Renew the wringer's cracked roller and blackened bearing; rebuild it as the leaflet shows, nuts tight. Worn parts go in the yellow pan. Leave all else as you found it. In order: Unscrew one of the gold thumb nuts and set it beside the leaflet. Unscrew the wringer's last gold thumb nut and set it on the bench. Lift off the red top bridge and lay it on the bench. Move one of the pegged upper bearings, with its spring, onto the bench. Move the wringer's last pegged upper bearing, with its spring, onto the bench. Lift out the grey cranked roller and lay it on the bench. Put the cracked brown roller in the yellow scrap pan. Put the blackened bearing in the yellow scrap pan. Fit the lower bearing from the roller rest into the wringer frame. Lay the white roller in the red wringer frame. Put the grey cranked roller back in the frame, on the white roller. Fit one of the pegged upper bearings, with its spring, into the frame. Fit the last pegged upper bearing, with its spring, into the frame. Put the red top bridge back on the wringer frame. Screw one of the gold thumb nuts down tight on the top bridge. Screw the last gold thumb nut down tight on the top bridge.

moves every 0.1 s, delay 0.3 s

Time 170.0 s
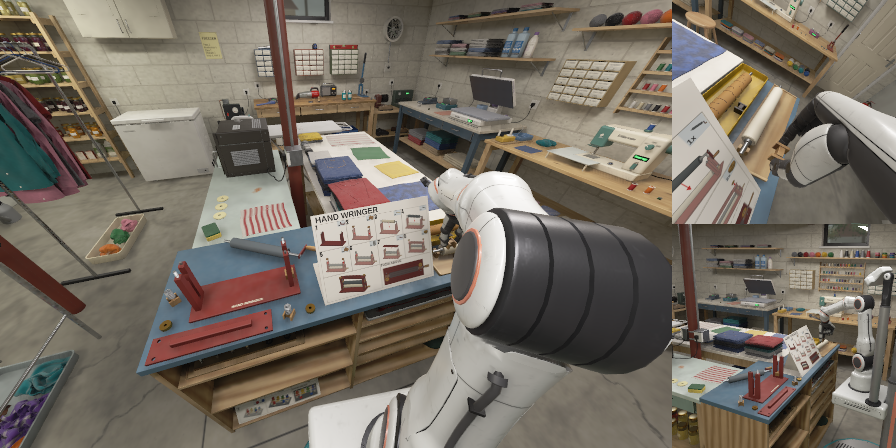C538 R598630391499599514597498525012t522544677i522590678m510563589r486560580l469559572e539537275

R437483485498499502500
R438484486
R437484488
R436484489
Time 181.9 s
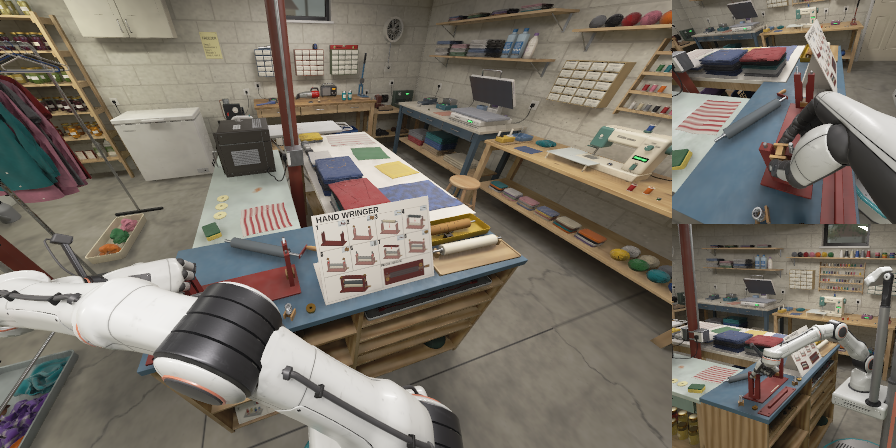C538 R391629356480576562596502529013t522542677i522589679m509563593r486559583l469558576e472565279

R500515499i501491498m500500499r500500499
R501518500t499504499i501494499m500501498r500501499l500501499
R501523500500500500500t499503499i500497499r500501498
R501529500t499503499i500497499m500501498l500501498
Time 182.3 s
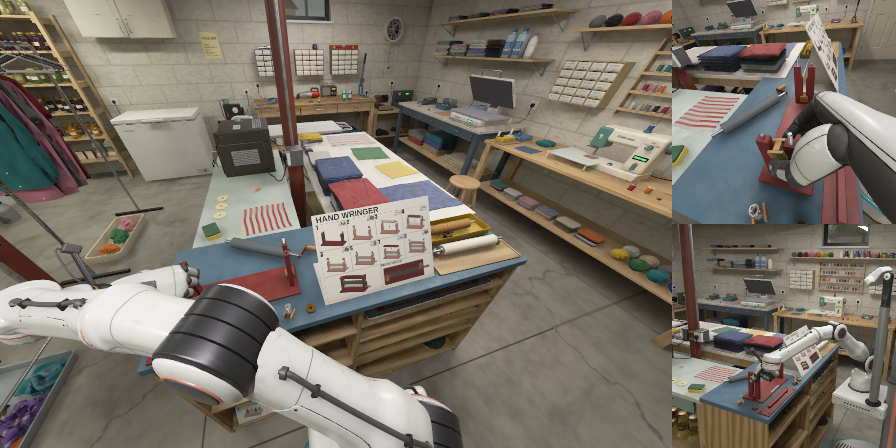C538 R391636356480576562596502529011t523543677i522587678m509563594r486559583l469558576e471567280

R501531499t500503499i501496499m500500498r499501498
R501526499t500503499i501496499m500500498r499501498
R501520499t500501500l501500499
R501512499t500497501i499500500r500500499
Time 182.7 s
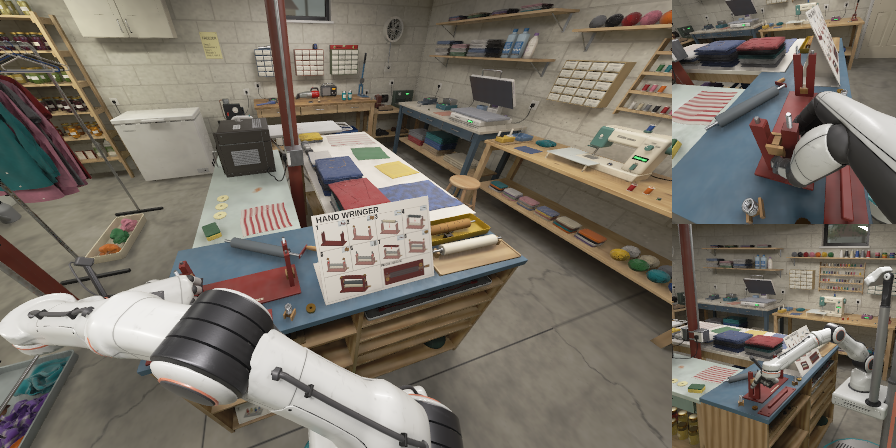C538 R391646356481576562596501528003t522548675i523582677m509564592r486560582l469559574e468570280

Ri499501500m500500502r500499501l501500501
R500500500t500499500i499500500
Rt500501500i500498500m500500501
Rt500502499i501496499m500500499r500501499l500500499
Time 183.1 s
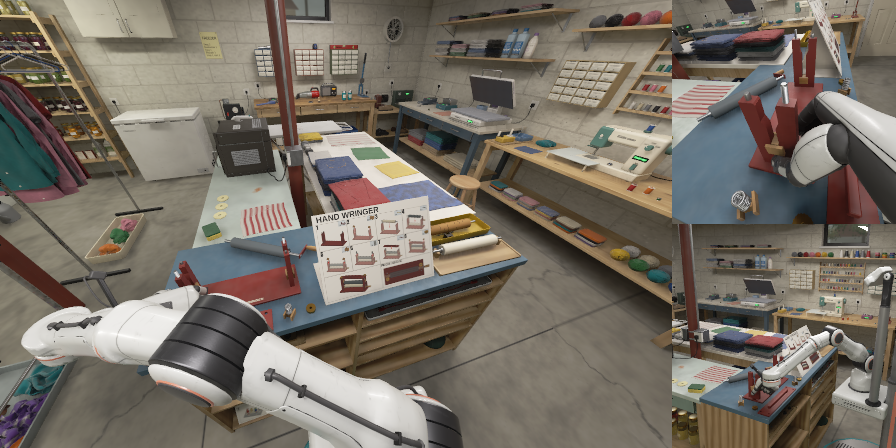C538 R391656356480576562596501528002t522550675i523581677m509564590r485561580l469559573e466573281

Rt500503499i501495498m500500498
Rt500503499i501495498r500501498
Rt500501500i500498499m500500501r500500501l501500501
Rt499493501i499506500m500500503r500498506l501499502
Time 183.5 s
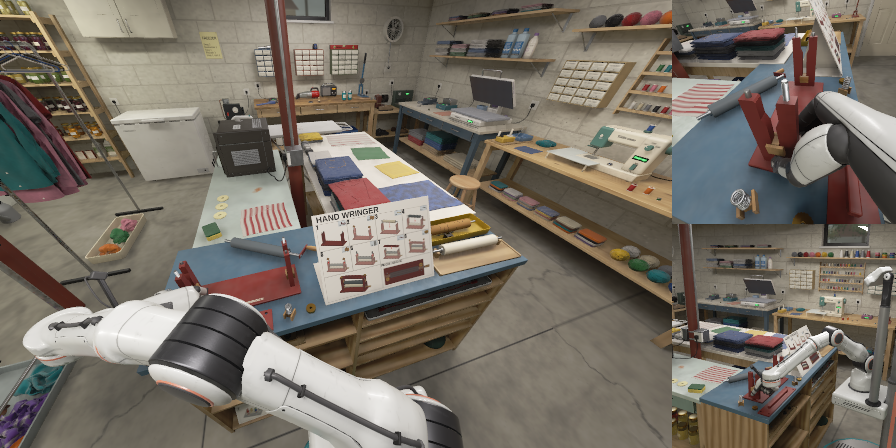C538 R391656356480576562596502529003t522549675i523582677m510563591r485560581l469559574e466573281

Rt499487502i498514501m499498510r500495508l501499506
Rt499486502i498515502m499499507r500498506l501497509
Rt500491501m499499512r500500503
Rm500500511r500500503l501498504
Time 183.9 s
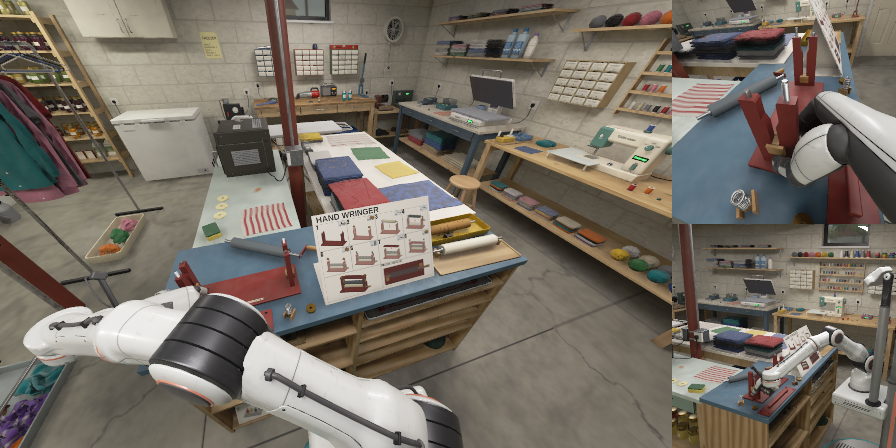C538 R391656356480576562596502529003t522549675i523583676m510564592r486560583l469558574e466573281

Rm500500509r500500503l501500502
Rm500502507r500500503
Rm499502506r500500503l500500501
Rm499503506
